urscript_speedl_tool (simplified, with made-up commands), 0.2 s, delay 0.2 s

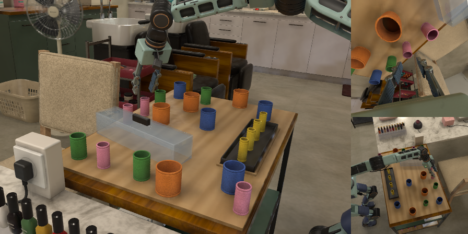R -94 333 1093, -21 89 40, -88 1 -48, 49. Base. Camera 443, 2 37 93, 100 -4 0

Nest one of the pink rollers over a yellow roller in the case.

speedl(in_tool([0.020, -0.001, 0.040, 0.00, 0.00, 0.00]), a=5)
rq_move(165)
set_base([0.000, 0.000, 0.00])
